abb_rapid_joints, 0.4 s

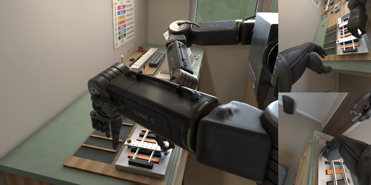R joints 86 10 -111 114 48 -43 62, 334 140 64, -12 6 -99, 44 90 0, 0, tips 10 39 103, 17 35 103, 3 52 105, -12 48 104, -23 43 92. L joints 90 82 -92 113 106 -55 -29, 452 301 174, 0 0 -100, -58 82 0, 36, tips 12 -15 105, 20 -63 105, 6 -64 105, -9 -34 55, -18 -33 50. Torso joints 752. Base. Camera 248 750 514, 27 -87 -41, -96 -30 0
T_ROB_R: MoveAbsJ [86.4,10.0,-110.7,114.4,48.2,-42.9,62.2], vmax, fine, tool0;
T_ROB_R: g_MoveTo 0.0;
T_ROB_R: Set_thumb [10.0,38.6,102.7];
T_ROB_R: Set_index [17.2,35.1,102.6];
T_ROB_R: Set_middle [3.1,51.9,104.9];
T_ROB_R: Set_ring [-11.5,48.4,103.8];
T_ROB_R: Set_little [-22.8,43.4,91.7];
T_ROB_L: MoveAbsJ [90.1,82.2,-92.0,113.2,106.3,-55.0,-29.5], vmax, fine, tool0;
T_ROB_L: g_MoveTo 36.3;
T_ROB_L: Set_thumb [12.2,-14.9,104.7];
T_ROB_L: Set_index [20.2,-63.4,104.8];
T_ROB_L: Set_middle [5.7,-64.1,104.8];
T_ROB_L: Set_ring [-8.7,-34.0,55.4];
T_ROB_L: Set_little [-18.5,-32.6,49.7];
Set_torso [752.0];
Set_base [0.0,0.0,0.0];

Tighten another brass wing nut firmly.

T_ROB_R: MoveAbsJ [81.1,7.4,-106.5,117.3,37.4,-62.3,84.5], vmax, fine, tool0;
T_ROB_R: Set_thumb [19.2,64.3,87.5];
T_ROB_R: Set_index [15.6,24.2,96.3];
T_ROB_R: Set_middle [3.7,40.4,99.6];
T_ROB_R: Set_ring [-9.3,36.7,98.5];
T_ROB_R: Set_little [-22.8,42.6,91.7];
T_ROB_L: MoveAbsJ [90.3,82.1,-91.8,113.1,106.4,-55.4,-29.3], vmax, fine, tool0;
T_ROB_L: g_MoveTo 36.4;
T_ROB_L: Set_thumb [11.5,-15.7,104.0];
T_ROB_L: Set_index [20.1,-63.9,104.8];
T_ROB_L: Set_middle [5.7,-64.2,104.8];
T_ROB_L: Set_ring [-8.7,-34.1,55.4];
T_ROB_L: Set_little [-18.2,-32.6,49.7];
Set_torso [749.2];
Set_base [0.0,0.1,0.0];
